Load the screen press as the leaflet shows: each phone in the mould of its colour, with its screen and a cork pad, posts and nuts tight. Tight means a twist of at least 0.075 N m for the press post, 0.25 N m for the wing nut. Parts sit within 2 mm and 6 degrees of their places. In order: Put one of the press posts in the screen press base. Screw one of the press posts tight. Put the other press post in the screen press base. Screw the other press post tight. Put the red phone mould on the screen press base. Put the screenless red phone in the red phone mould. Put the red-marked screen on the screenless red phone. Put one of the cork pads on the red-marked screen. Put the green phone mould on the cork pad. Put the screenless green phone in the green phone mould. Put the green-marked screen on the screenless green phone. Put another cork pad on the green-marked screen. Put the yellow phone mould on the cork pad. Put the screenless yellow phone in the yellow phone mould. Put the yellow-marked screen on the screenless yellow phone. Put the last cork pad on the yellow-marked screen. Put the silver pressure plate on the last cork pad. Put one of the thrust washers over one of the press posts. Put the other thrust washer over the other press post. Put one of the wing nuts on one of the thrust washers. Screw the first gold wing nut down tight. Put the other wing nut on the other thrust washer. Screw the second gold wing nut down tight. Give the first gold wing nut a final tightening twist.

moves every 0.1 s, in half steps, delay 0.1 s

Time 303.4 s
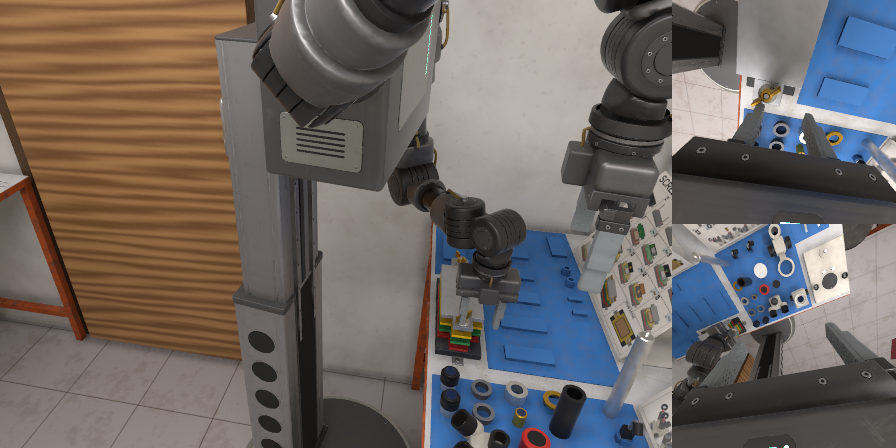C532 R571578352500600500466500406110e538480308 L573670424501600500598499480054e547627497

L479500539e477500535
Le487500520
L499500508
hold
hold
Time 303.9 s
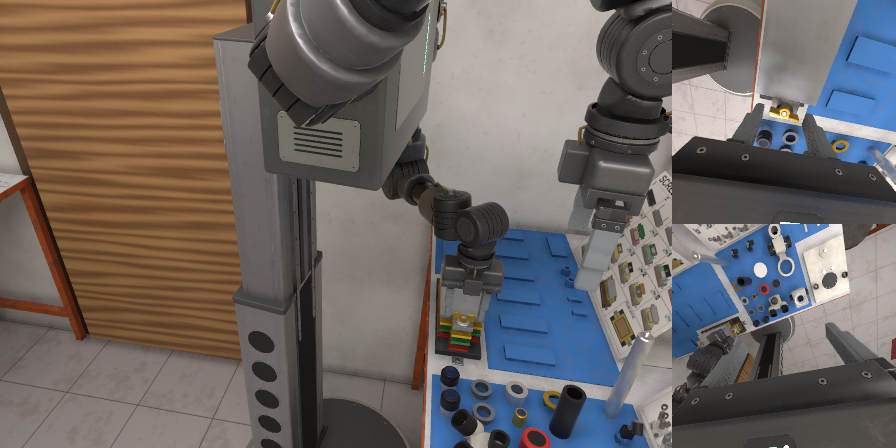C532 R570578353500600500466500406110e538480308 L569671430500600500598500480054e544627502

L500504500500494500500
L501510502500488500500
L501512502500490500500
L501510502
L500506500
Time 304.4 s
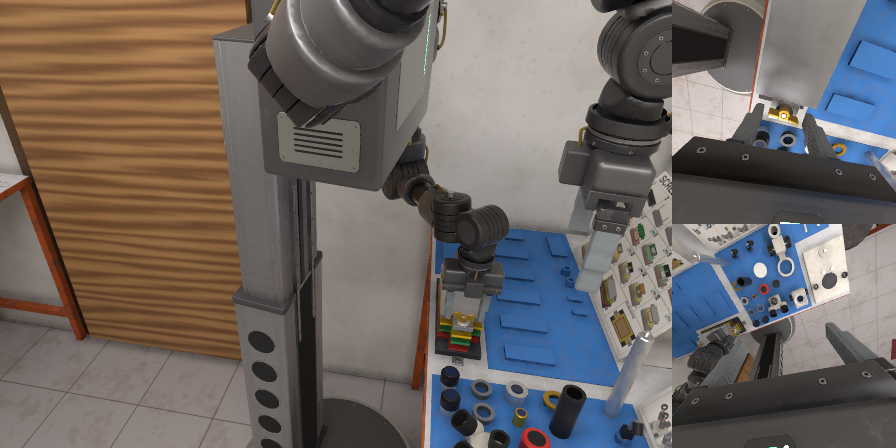C532 R570578353500600500466500406110e538480308 L570672430500600500599500486054e544627502

hold
hold
L500500500500500500478
hold
hold
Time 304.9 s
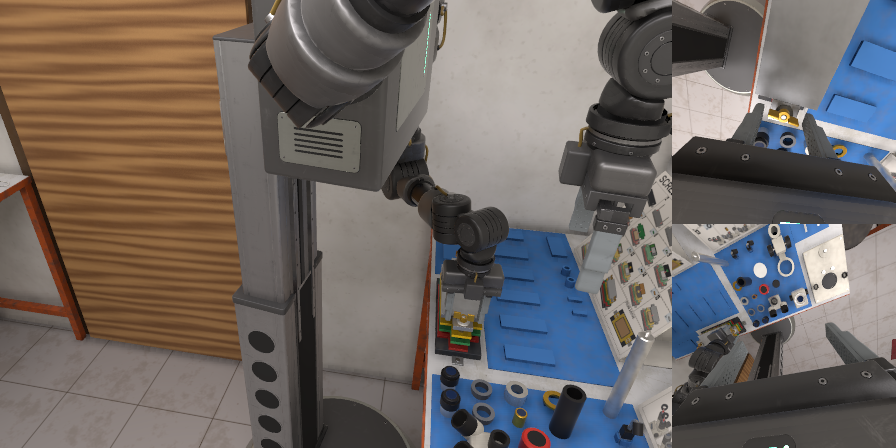C532 R570578352500600500466500406110e538480308 L570673429500600500599500486054e544627502

hold
hold
hold
L500500500500504500500
L500500500500534500500
L500500500500566500500
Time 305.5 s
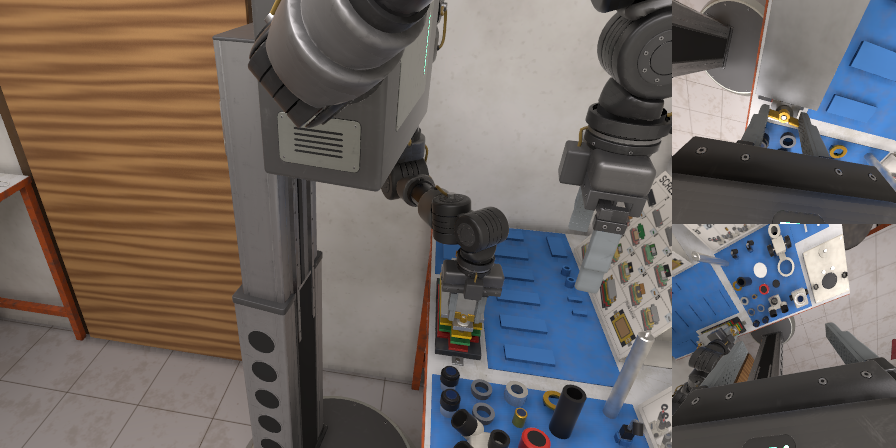C532 R570578352500600500466500406110e538480308 L570673430500600500598500478041e543627502

L500500500500586500500
L500500500500588500500
L500500500500582500500
L500500500501572502500
L500500500501560502500
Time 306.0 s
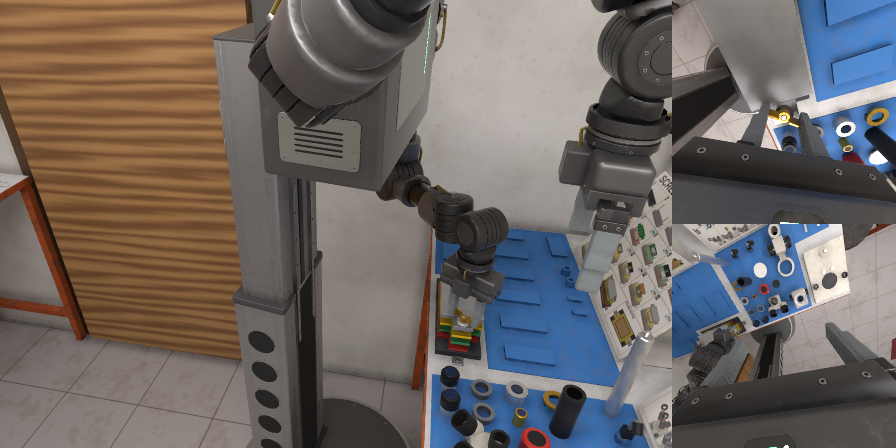C532 R570578352500600500466500406110e538480308 L570673429500600500565500424041e539627500

L500500500500546500500
L500500500500528500500
hold
hold
hold
